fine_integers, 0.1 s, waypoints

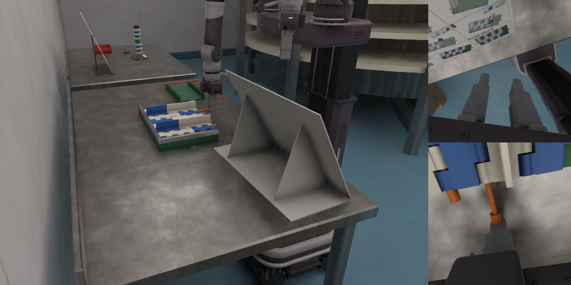R 380 -61 38, -1 0 -100, 0 -100 0, 0. L 269 258 311, -1 -1 -100, -49 -87 1, 30. Base. Camera 857 1133 520, -34 -83 -44, -93 38 0
38010,-6119,3786,31379,57,-130,0,26949,25824,31134,30255,-7991,-45,2970,0,0,0

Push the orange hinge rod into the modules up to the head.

40781,-6084,3828,31492,101,-69,0,26900,25785,31139,30238,-8141,12,2970,-92,10,11
